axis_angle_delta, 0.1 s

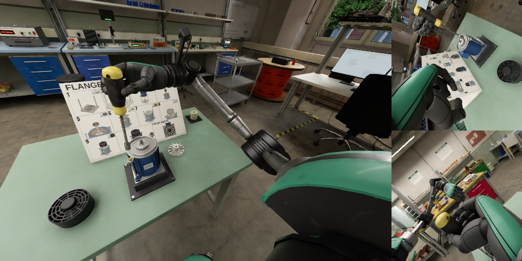R 444 -64 376, -69 72 -12, 71 70 13, 25, tips 15 25 124, 25 64 126, 4 65 125, -13 62 121, -27 61 109. L 520 232 306, 38 -4 -93, 10 100 -1, 7, tips 17 -31 107, 18 -63 108, 7 -43 74, -10 -40 66, -22 -39 60. Base. Head -33 32. Camera 137 -49 491, 62 -47 -63, -55 -83 8

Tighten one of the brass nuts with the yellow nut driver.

right position: 0.9 -3.9 2.1; rotation: 0.60 -0.46 -0.66 8.0; gripper: 1.0; thumb: 0.5 4.0 -1.7; index: -0.5 -2.3 -1.0; middle: 0.0 -1.3 -0.6; ring: 0.0 -0.5 -0.2; little: 0.0 0.0 0.0
left position: 0.0 -0.1 0.0; thumb: 0.0 0.1 0.0; index: 0.0 0.1 0.0; middle: 0.0 0.0 0.0; ring: 0.0 0.0 -0.1; little: 0.0 0.0 0.0
base: 0.0 0.0 0.0
